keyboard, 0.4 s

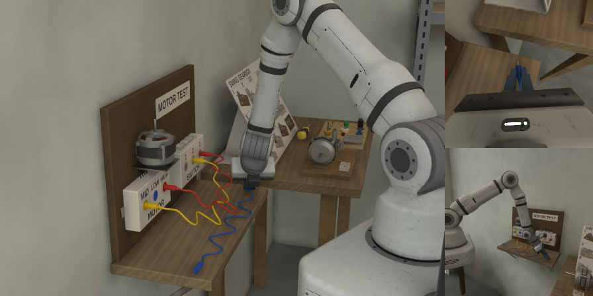R 71 596 1399, -4 75 66, 100 1 5, 11. Base. Camera 619, 0 33 94, 100 1 0

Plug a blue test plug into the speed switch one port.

> a10 r54 s1 q14 x11
